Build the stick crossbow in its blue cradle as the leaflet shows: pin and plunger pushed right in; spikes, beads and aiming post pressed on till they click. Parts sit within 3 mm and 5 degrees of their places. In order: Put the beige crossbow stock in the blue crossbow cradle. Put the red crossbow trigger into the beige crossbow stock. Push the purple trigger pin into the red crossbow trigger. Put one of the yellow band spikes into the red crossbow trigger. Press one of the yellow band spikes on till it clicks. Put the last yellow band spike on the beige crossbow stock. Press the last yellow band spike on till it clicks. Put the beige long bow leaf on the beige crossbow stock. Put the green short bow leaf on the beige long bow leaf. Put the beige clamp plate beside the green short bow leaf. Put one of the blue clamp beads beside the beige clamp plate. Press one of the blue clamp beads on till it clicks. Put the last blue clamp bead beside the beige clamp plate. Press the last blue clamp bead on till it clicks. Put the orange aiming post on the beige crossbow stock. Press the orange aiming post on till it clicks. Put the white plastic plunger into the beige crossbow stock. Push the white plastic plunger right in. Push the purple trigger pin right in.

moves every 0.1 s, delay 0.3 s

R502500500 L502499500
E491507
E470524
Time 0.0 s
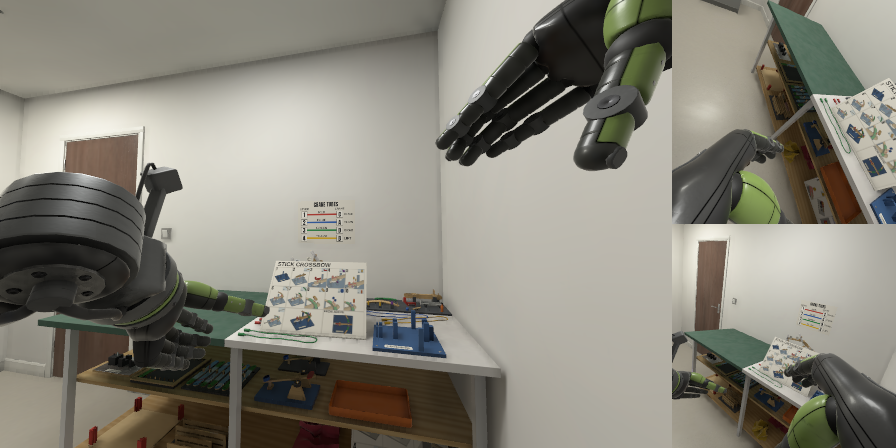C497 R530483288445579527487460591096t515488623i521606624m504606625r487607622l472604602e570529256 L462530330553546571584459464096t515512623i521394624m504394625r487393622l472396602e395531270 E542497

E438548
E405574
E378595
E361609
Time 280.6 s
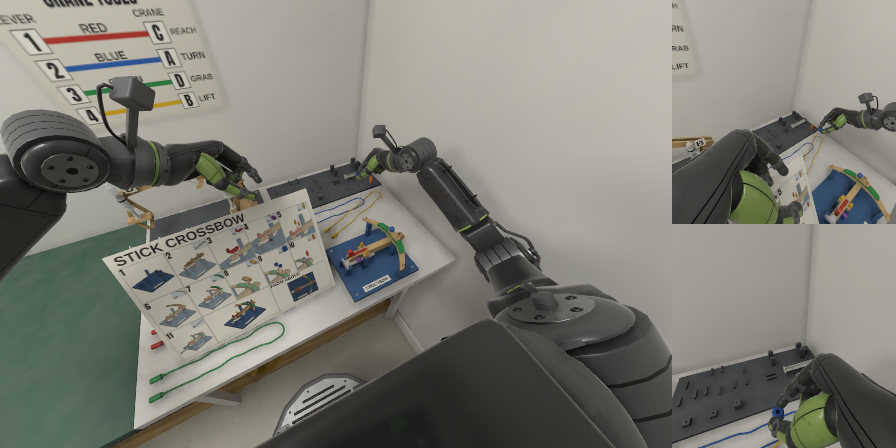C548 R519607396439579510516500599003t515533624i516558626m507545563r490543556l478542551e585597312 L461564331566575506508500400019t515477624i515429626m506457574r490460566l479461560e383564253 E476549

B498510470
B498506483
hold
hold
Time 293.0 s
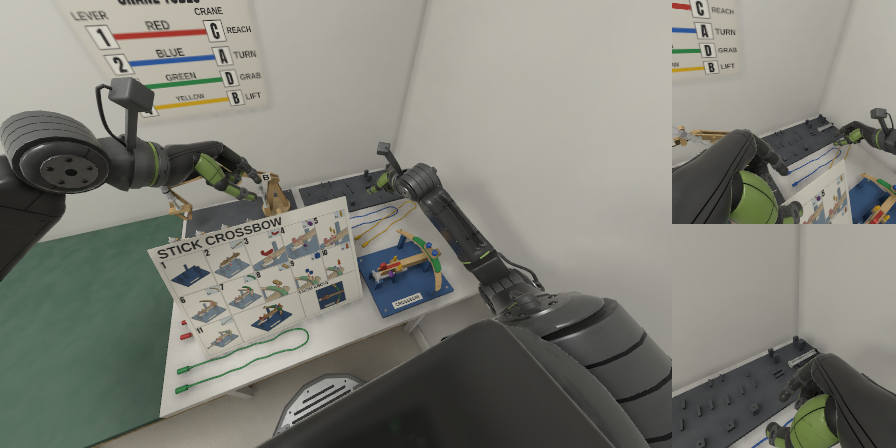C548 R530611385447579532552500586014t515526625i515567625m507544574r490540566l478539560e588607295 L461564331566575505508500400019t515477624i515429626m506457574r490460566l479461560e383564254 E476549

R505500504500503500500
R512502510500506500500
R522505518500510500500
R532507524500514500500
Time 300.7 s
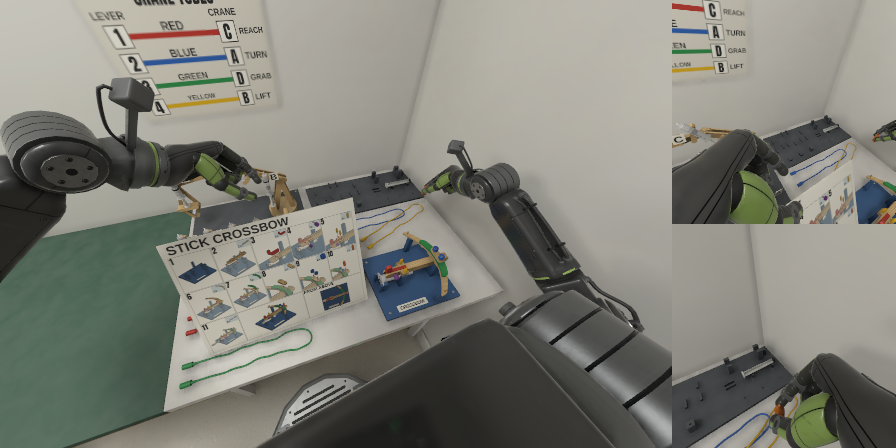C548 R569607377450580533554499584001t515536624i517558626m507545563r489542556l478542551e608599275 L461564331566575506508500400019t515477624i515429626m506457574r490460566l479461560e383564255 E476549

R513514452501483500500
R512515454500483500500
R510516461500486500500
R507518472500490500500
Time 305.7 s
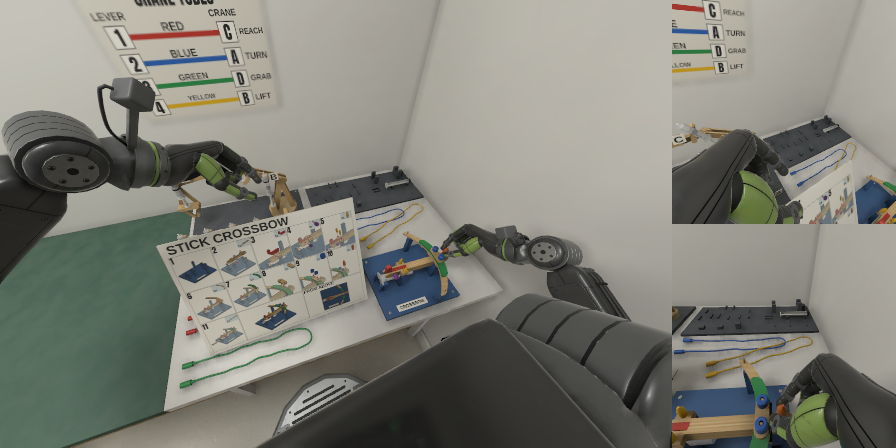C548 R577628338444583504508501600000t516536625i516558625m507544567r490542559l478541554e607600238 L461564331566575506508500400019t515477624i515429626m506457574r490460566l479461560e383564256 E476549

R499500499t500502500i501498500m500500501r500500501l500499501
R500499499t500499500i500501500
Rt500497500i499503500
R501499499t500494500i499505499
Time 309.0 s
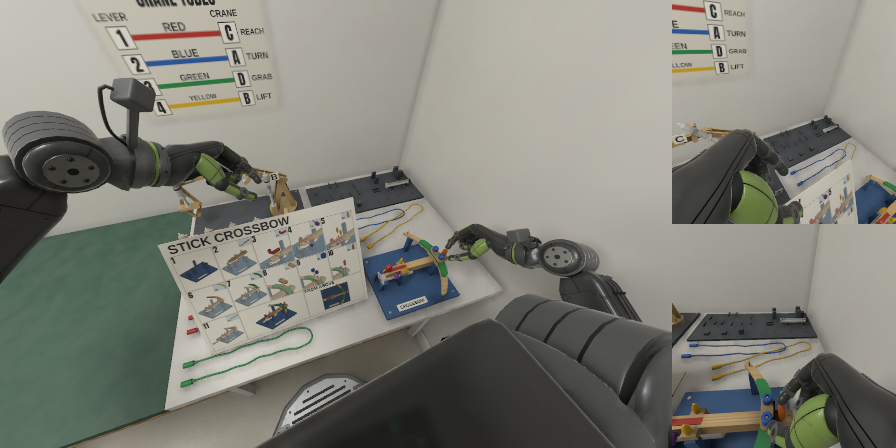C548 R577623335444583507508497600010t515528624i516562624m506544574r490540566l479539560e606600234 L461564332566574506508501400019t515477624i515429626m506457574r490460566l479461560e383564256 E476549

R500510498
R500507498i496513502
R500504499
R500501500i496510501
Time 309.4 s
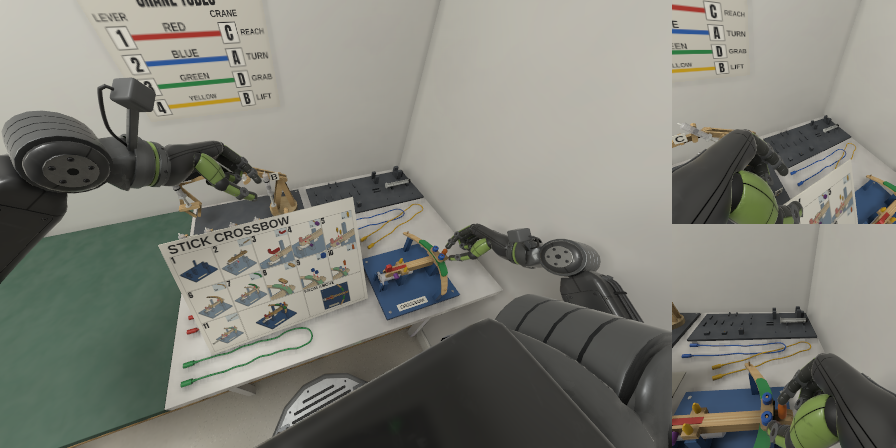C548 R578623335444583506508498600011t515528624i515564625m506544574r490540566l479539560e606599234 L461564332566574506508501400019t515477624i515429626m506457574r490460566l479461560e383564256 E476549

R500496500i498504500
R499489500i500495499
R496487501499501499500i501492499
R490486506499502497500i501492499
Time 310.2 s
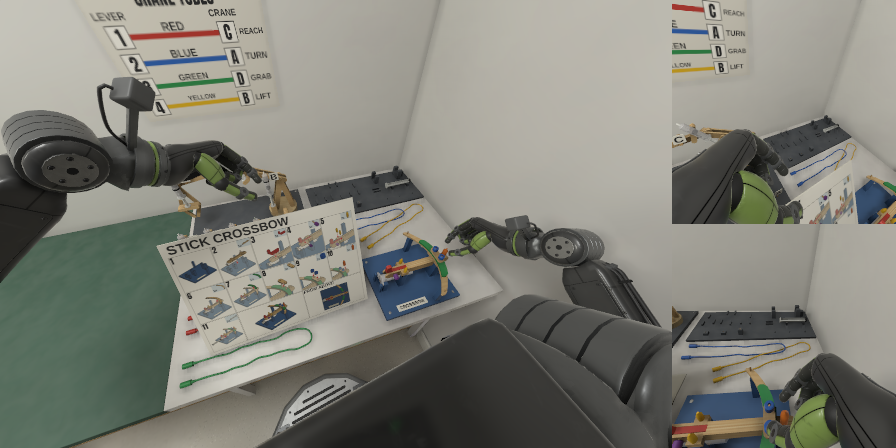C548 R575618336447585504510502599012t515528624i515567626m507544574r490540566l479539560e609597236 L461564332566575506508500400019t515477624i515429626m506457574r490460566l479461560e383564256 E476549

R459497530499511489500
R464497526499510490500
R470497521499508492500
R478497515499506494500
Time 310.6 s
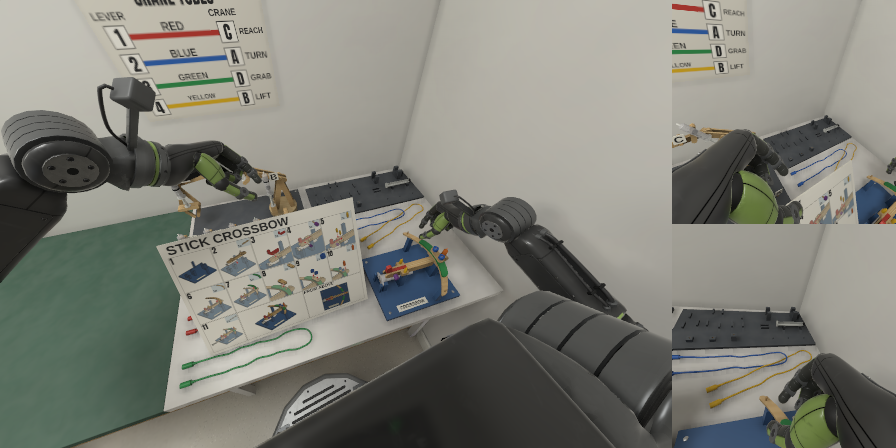C548 R558617349462592507525502597012t515528624i515566625m507544574r490540566l479539560e613596258 L461564331566575506508500400019t515477624i515429626m506457574r490460566l479461560e383564255 E476549

R486498508500504496500
R494499503
R498499499
R499499498
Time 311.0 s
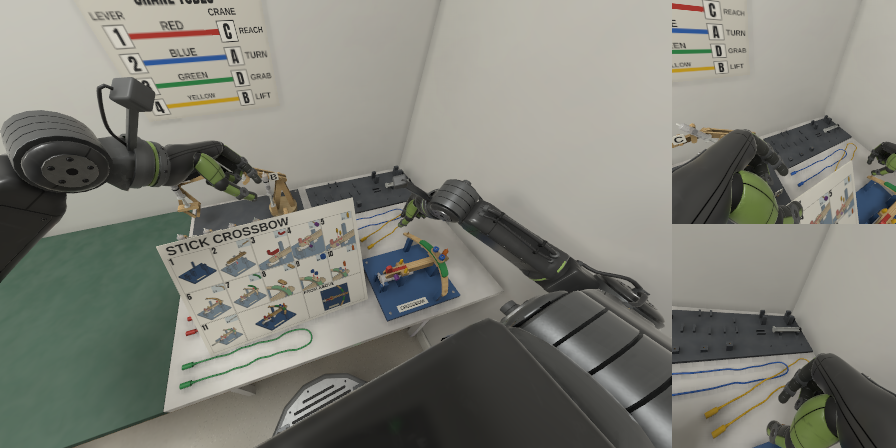C548 R547617358475596510536500593012t515528624i515566625m507544574r490540566l479539560e611591284 L461564331566575506508500400019t515477624i515429626m506457574r490460566l479461560e383564255 E476549

hold
hold
hold
R499500498
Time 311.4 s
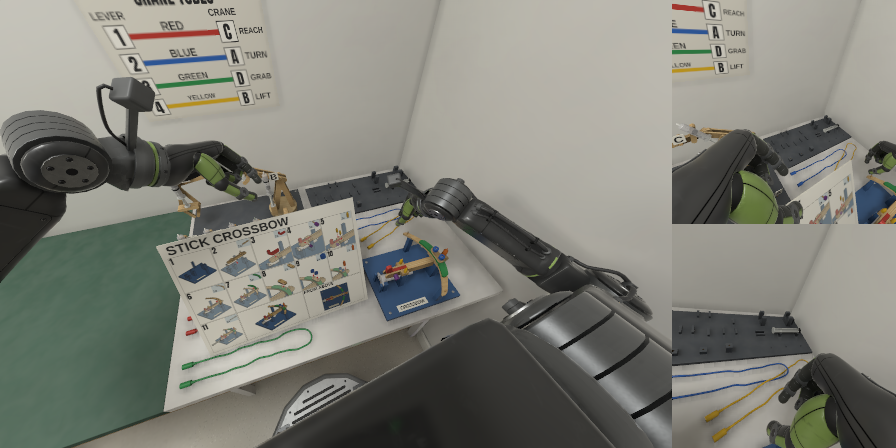C548 R547617358475596510537500593012t515528624i515566625m507544574r490540566l479539560e609591286 L461564331566575506508500400019t515477624i515429626m506457574r490460566l479461560e383564255 E476549

hold
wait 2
B500499504
B499496518
B498492536
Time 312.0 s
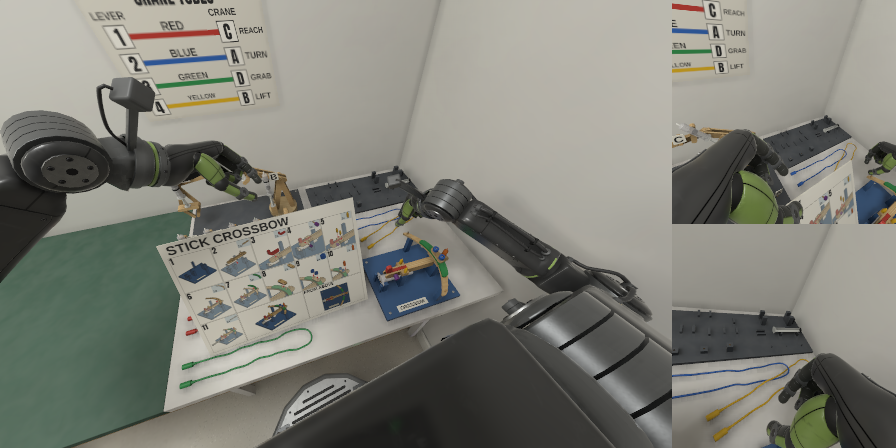C548 R546617358475596510536500593012t515528624i515566625m507544574r490540566l479539560e609592286 L461564331566575506508500400019t515477624i515429626m506457574r490460566l479461560e383564255 E476549

B497489551
B497487559
B497487561
B498488557
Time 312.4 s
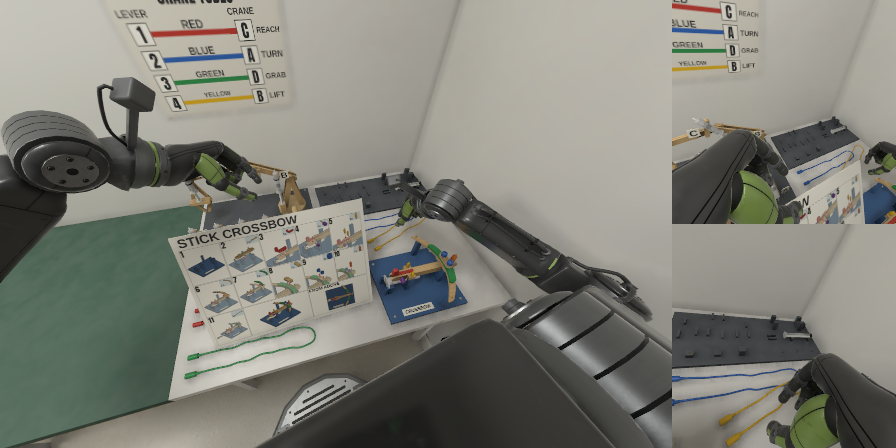C548 R547617358475596510536500593012t515528624i515566625m507544574r490540566l479539560e610592284 L461564331566575506508500400019t515477624i515429626m506457574r490460566l479461560e383564257 E476549

B498490546
B499494530
R499498499 B499498513
hold
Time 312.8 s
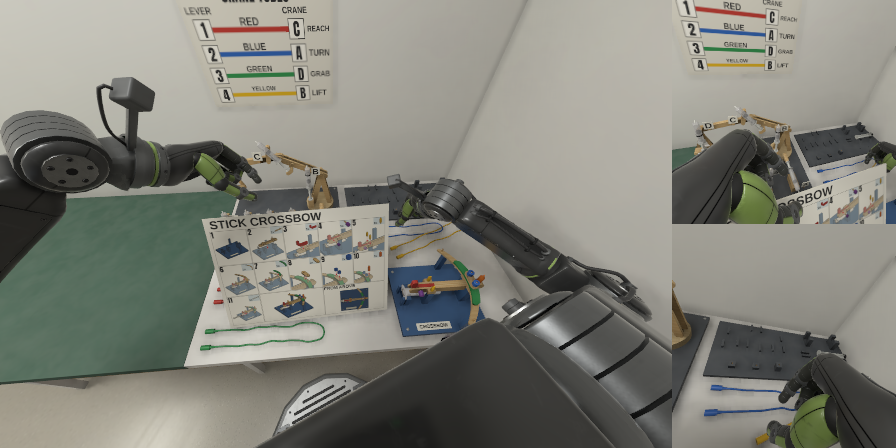C548 R546617358475596510536500593012t515528624i515566625m507544574r490540566l479539560e609592284 L461564331566575506508500400019t515477624i515429626m506457574r490460566l479461560e382564257 E476549

hold
hold
hold
hold
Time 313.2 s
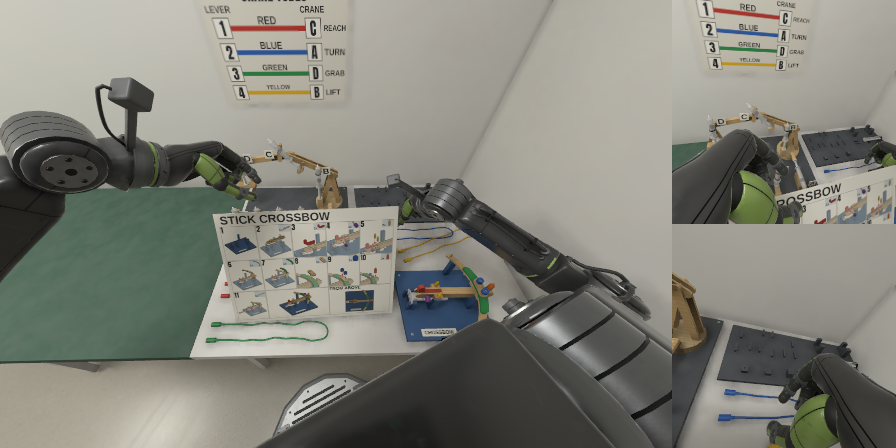C548 R546617358475596510536500593012t515528624i515566625m507544574r490540566l479539560e609592287 L461564331566574506508500400019t515477624i515429626m506457574r490460566l479461560e383564255 E476549

hold
hold
R504501505500499498500t500496500i500504500
R510503513499498495500
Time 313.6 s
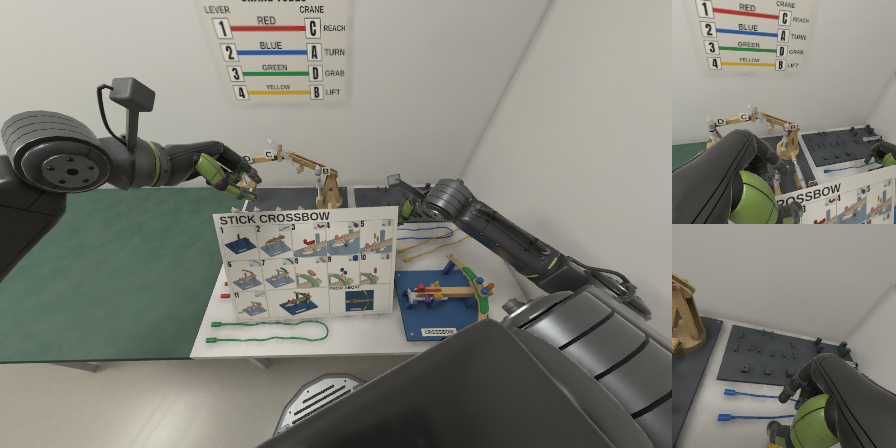C548 R546617358475596510536500593012t515528624i515566625m507544574r490540566l479539560e609592286 L461564331566575506508500400019t515477624i515429626m506457574r490460566l479461560e383564255 E476549

R518507524499497492500
R524510533499495490500
R528513537498495488500
R529513539498495487500
R529513540498494486500
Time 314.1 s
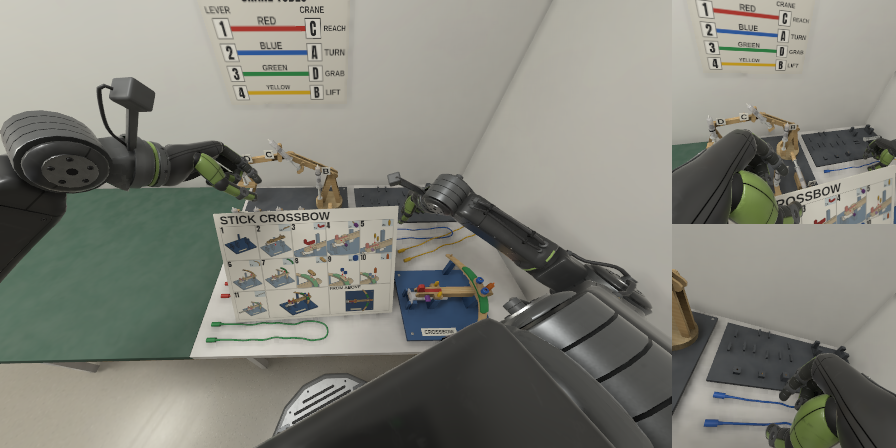C548 R551619365482598508534498594017t515524624i515569625m507544574r490540566l479539560e609590289 L461564331566575506508500400019t515477624i515429626m506457574r490460566l479461560e383564255 E476549

R529513540498494486500
R530512538499494486500
R531512536499494486500
R534510531499493485500
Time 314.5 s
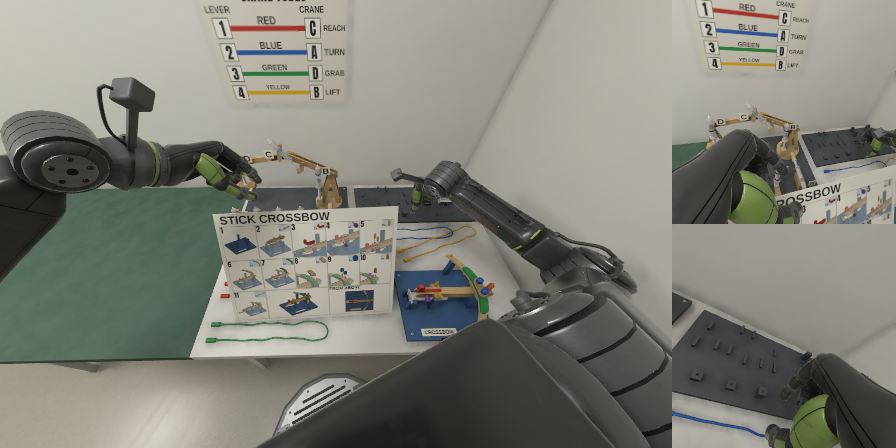C548 R564626381500600503525497597018t515524624i515570625m507544574r490540566l479540560e606587296 L461564331566575506508500400019t515477624i515429626m506457574r490460566l479461560e383564255 E476549

R537509526498493484500
R539508523498493483500
R539508521498493483500
R539508520498493483500
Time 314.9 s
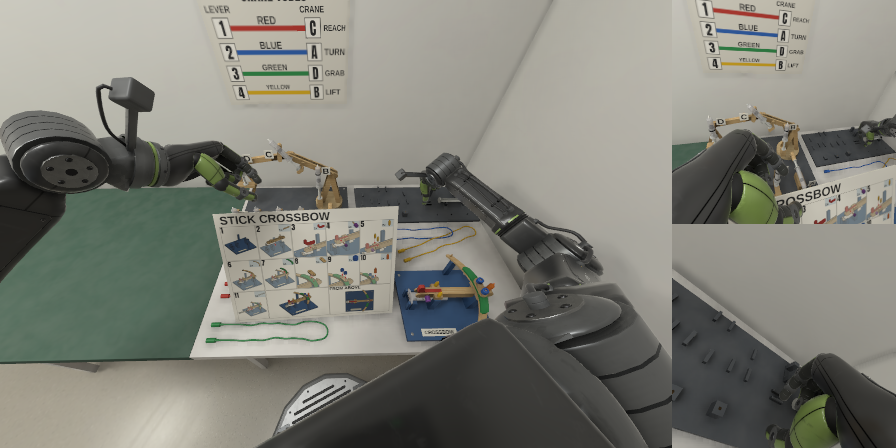C548 R579631397520598501515496599018t515524624i515570625m507544574r490540566l479540560e600587304 L461564331566575506508500400019t515477624i515429626m506457574r490460566l479461560e383564255 E476549

R536507518498493484500
R527505513499494488500
R517503508500496492500
R508501503500498496500
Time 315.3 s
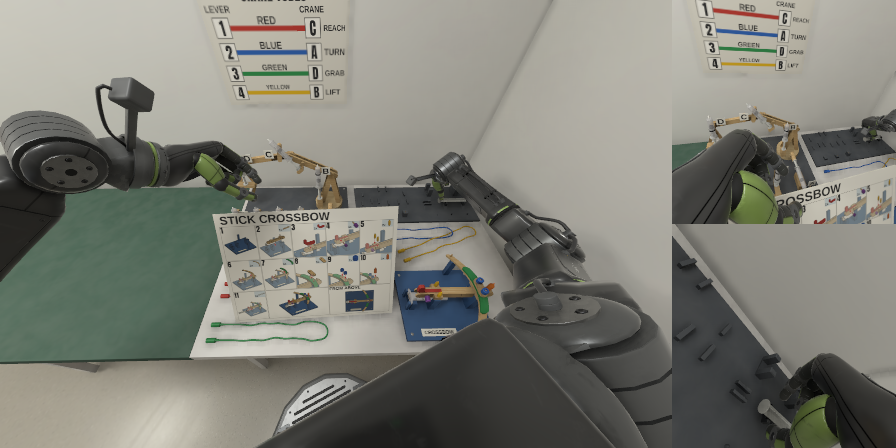C548 R598635407543590499504499600018t515524624i515570625m507544574r490540566l479540560e596586309 L461564331566575506508500400019t515477624i515429626m506457574r490460566l479461560e383564255 E476549

R502498500
hold
hold
hold
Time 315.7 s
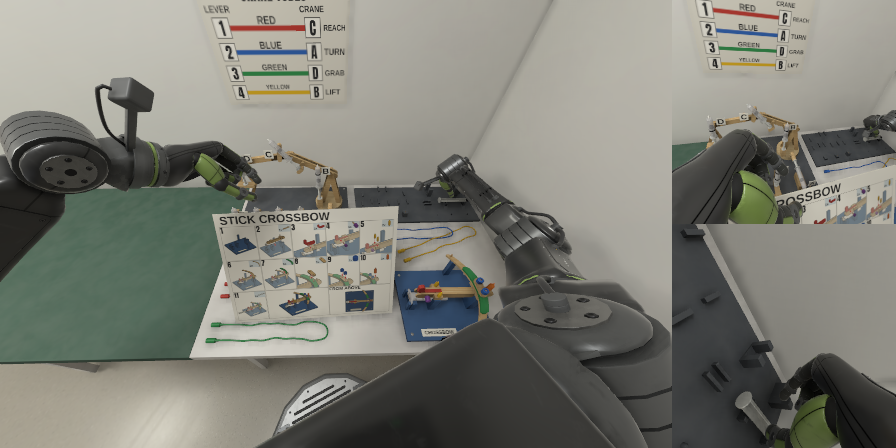C548 R607637411554584501498500600018t515524624i515570625m507544574r490540566l479540560e593586312 L461564331566575506508500400019t515477624i515429626m506457574r490460566l479461560e382564254 E476549

hold
hold
R500498498
hold
R500497499
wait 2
R501503498
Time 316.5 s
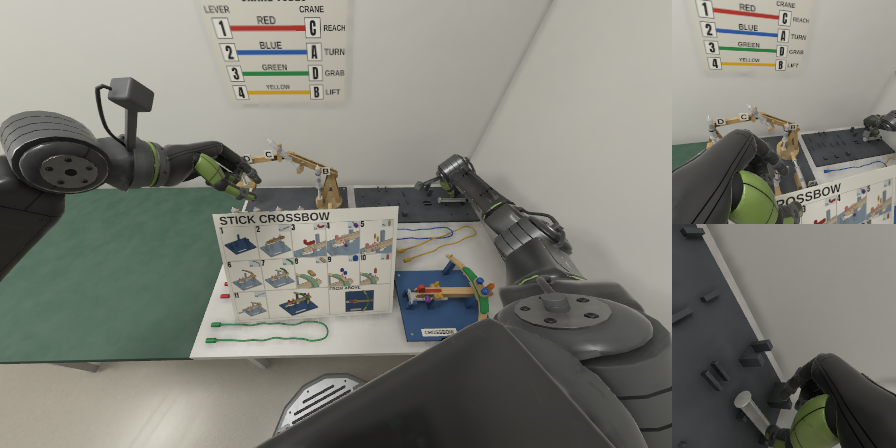C548 R607637411554584501498500600018t515524624i515570625m507544574r490540566l479540560e593585312 L461564331566575506508500400019t515477624i515429626m506457574r490460566l479461560e383564255 E476549

R502508497501500500500
R503511497
R504512497501500500500
R503510498
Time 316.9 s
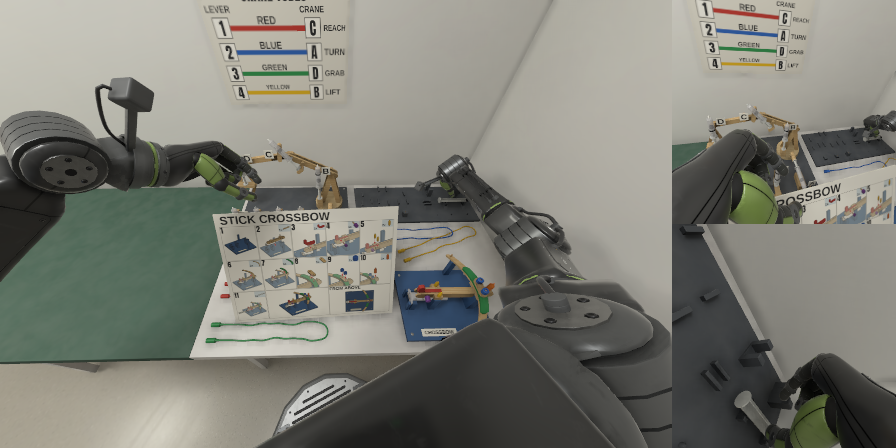C548 R608638411554584501498500600018t515524624i515570625m507544574r490540566l479540560e593586312 L461564331566575506508500400019t515477624i515429626m506457574r490460566l479461560e383564255 E476549

R503509498
R502508499
R502507499
R502505499
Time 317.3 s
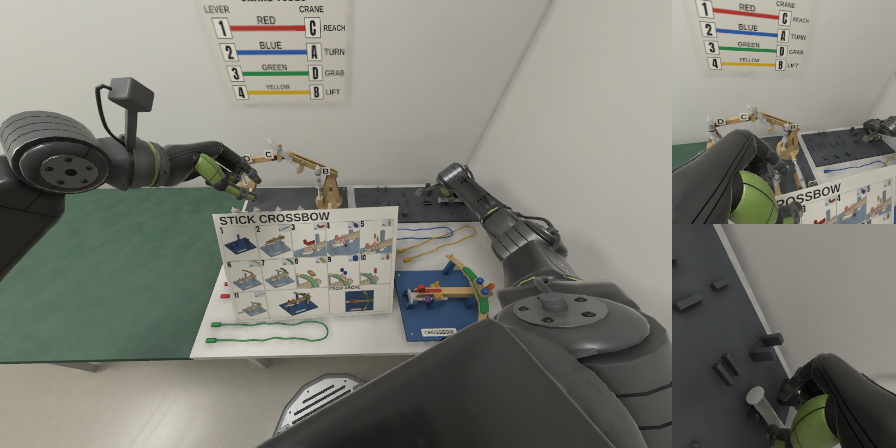C548 R609644411554584502498499600018t515524624i515570625m507544574r490540566l479540560e592587311 L461564331566575506508500400019t515477624i515429626m506457574r490460566l479461560e382564255 E476549

R502504498
hold
hold
hold
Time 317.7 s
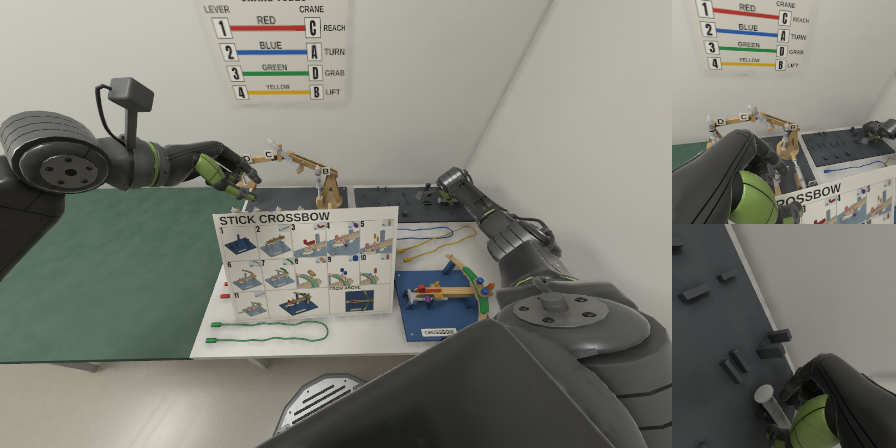C548 R611647411554584502498499600018t515524624i515570625m507544574r490540566l479540560e590588312 L461564331566575506508500400019t515477624i515429626m506457574r490460566l479461560e383564255 E476549

Rt500506500i500495500
hold
Rt500506500i500495500
Rt500505500i500495500
Rt500504500i500495500
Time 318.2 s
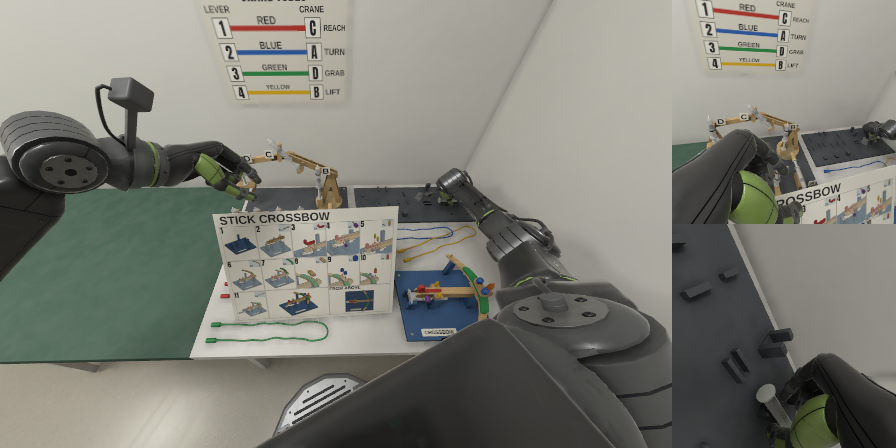C548 R611648411554584502498499600014t515527625i515567626m507544574r490540566l479540560e590589312 L461564331566575506508500400019t515477624i515429626m506457574r490460566l479461560e383564255 E476549

Rt500505500i500494500
Rt500503499i500496499
Rt500507497i501493497m500500498r500500498l500500498
Rt501511496i502489496m500500497r500500497
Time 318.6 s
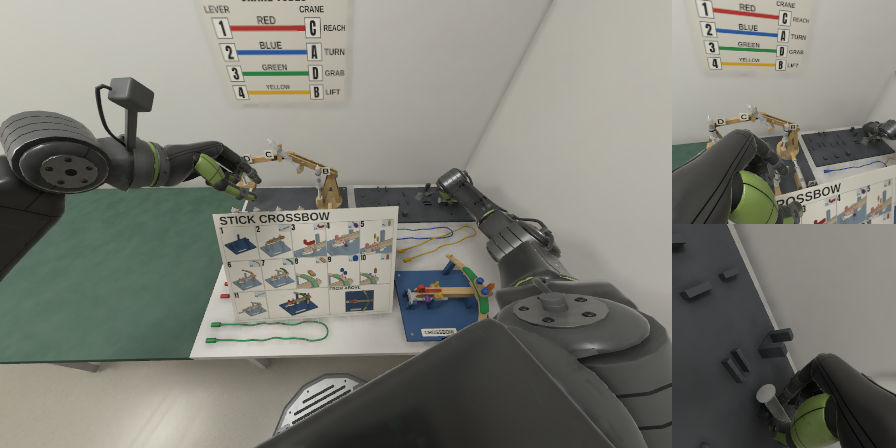C548 R611648411554584502498499600007t515532625i515563626m507544574r490540566l479540560e590589312 L461564331566575506508500400019t515477624i515429626m506457574r490460566l479461560e383564255 E476549

Rt501512496m500500497l501500497
Rm500500497r500500497
Rm500500497r500500497l501500498
Rm500500497r500500497l500500498
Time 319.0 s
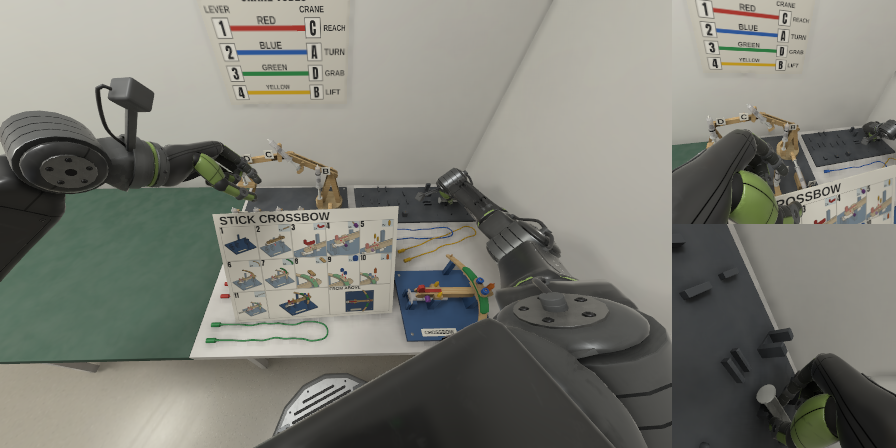C548 R611648411554584502498499600005t515532624i516561625m507544572r490540564l479540558e590589312 L461564331566575506508500400019t515477624i515429626m506457574r490460566l479461560e383564255 E476549

Rm500500497r500500497l500500498
hold
R499497499m500500497r500501497l500501498
R499495499
R499490498m500500497l500501498
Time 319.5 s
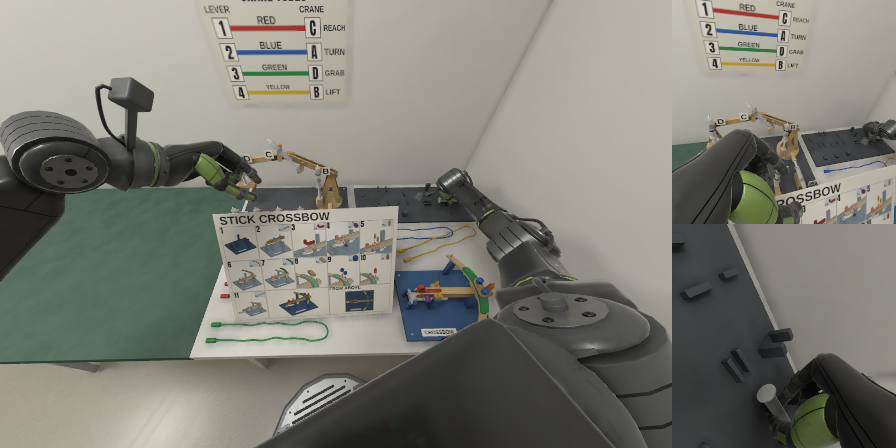C548 R611648411554584502498499600005t515533624i516562625m507544568r490540560l479540554e590589312 L461564331566575506508500400019t515477624i515429626m506457574r490460566l479461560e383564255 E476549

R499484498r499501498
R495478495500499500500
R488472490500498500500m500501499r500501499l500501499
R480468484500497500500
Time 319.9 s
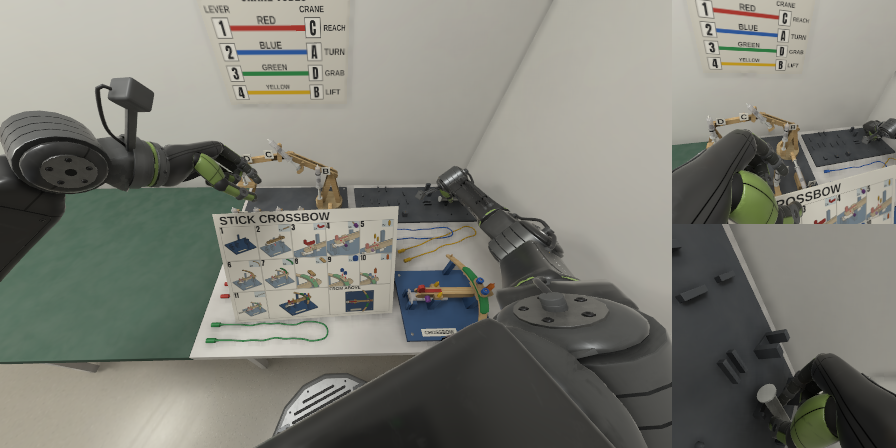C548 R610645411554584502498499600005t515533624i516562625m507544564r490541557l479541552e591588312 L461564331566575506508500400019t515477624i515429626m506457574r490460566l479461560e383564255 E476549

R472465479500496500500e522486488
R467464477500495500500
R465464476499494500500
R466464476499494500500
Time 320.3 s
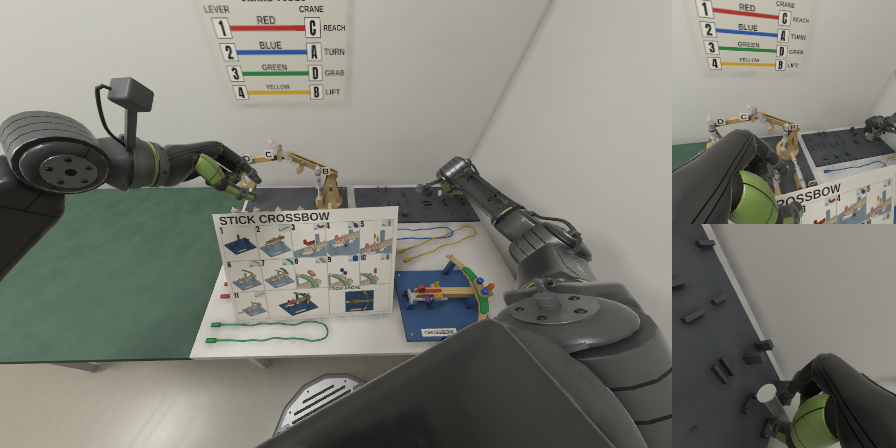C548 R604634407554584504494499600005t515533624i516562625m507545563r490542556l478542551e598585308 L461564331566575506508500400019t515477624i515429626m506457574r490460566l479461560e382564254 E476549

R467465477499495500500
R472470480499496500500
R480478485499497500500
R488487491
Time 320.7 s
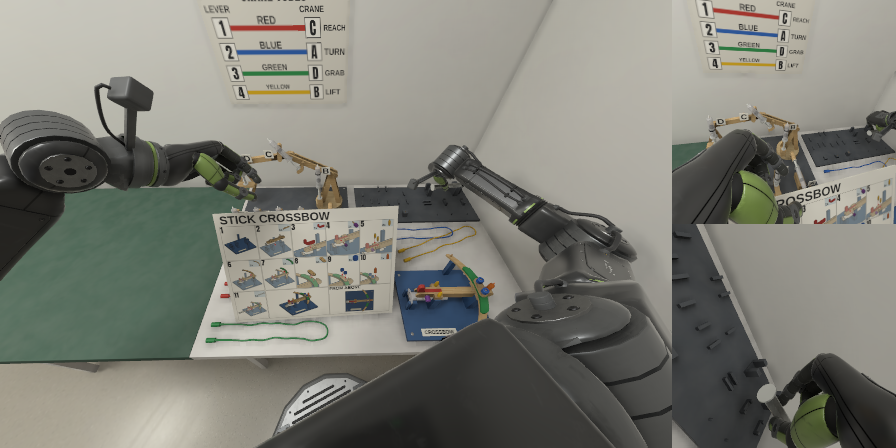C548 R589618397554584509485499599005t515533624i516562625m507545563r490542556l478542551e606578304 L461563331566575506508500400019t515477624i515429626m506457574r490460566l479461560e383564255 E476549

hold
R499498499500500500500
hold
hold
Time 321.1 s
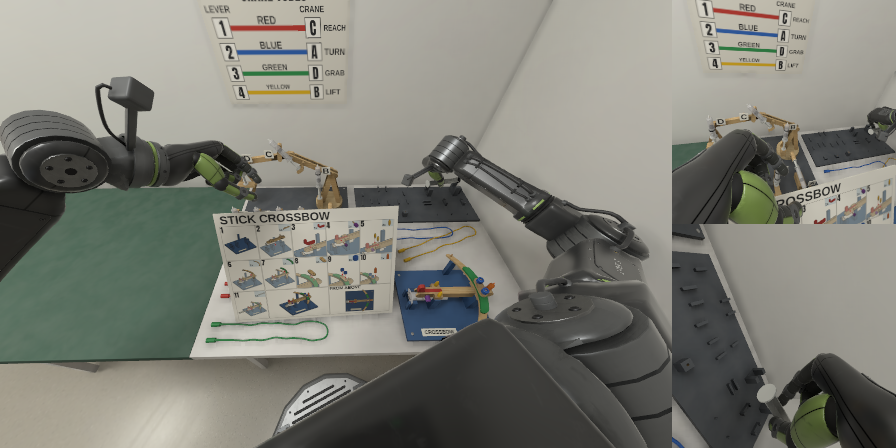C548 R582611392554584510481500598005t515533624i516562625m507545563r490542556l478542551e607575303 L461564331566575506508500400019t515477624i515429626m506457574r490460566l479461560e383564255 E476549

Rt502510497i501489496r499501500 B498503496
B494512486
R499497497 B489524471
B483536457
B479546446
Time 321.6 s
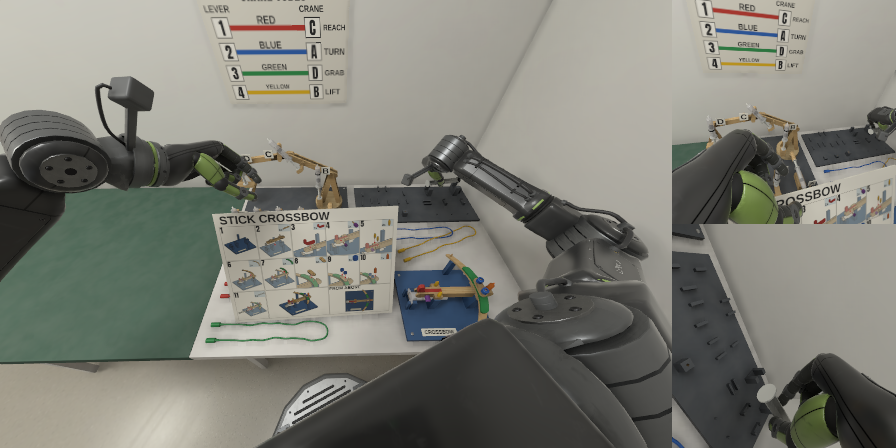C548 R582611392554584510481500598005t515533624i515562625m507545563r490542556l478542551e607575303 L461564331566575505508500400019t515477624i515429626m506457574r490460566l479461560e382564254 E476549

B476552438
B475555434
B475555434
B477552438
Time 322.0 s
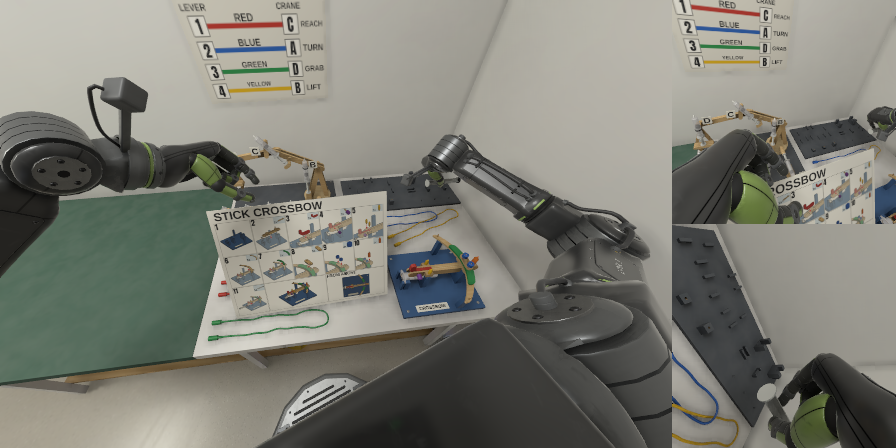C548 R581611391554584510481500598006t516533624i515561625m507545563r490543556l478542551e606575302 L460563330566575506508500400019t515477624i515429626m506457574r490460566l479461560e381564253 E476549

B480545446
B484535458
B489523472
B495511487
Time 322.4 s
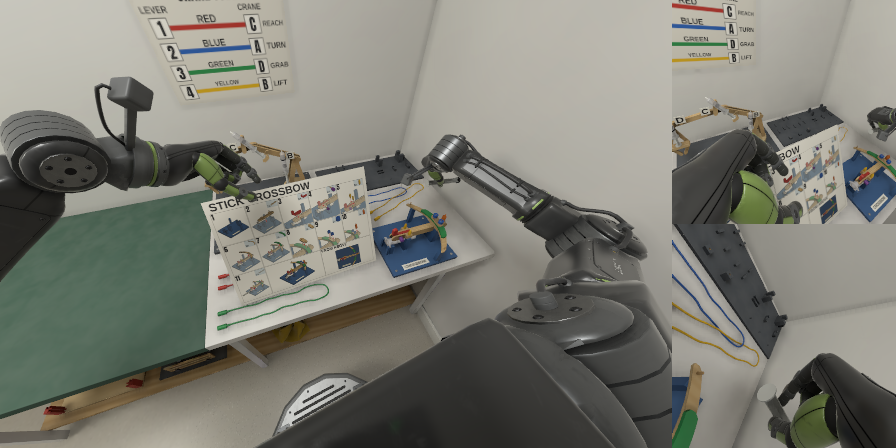C548 R582610393554584510481500598006t516533624i515561625m507545563r490543556l478542551e607576305 L461563331566575506508500400019t515477624i515429626m506457574r490460566l479461560e383564256 E476549

hold
hold
hold
hold
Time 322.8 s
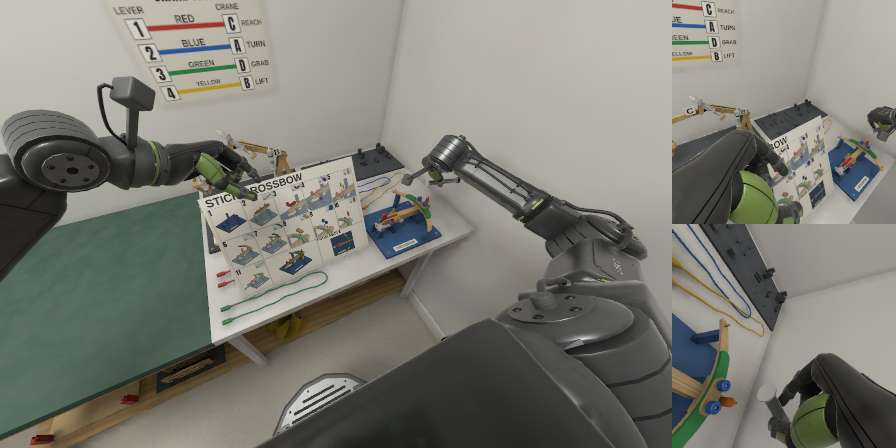C548 R582610393554584511481499598006t516533624i515561625m507545563r490543556l478542551e608576305 L461563332567574506508501400019t515477624i515429626m506457574r490460566l479461560e384564257 E476549

hold
hold
hold
hold
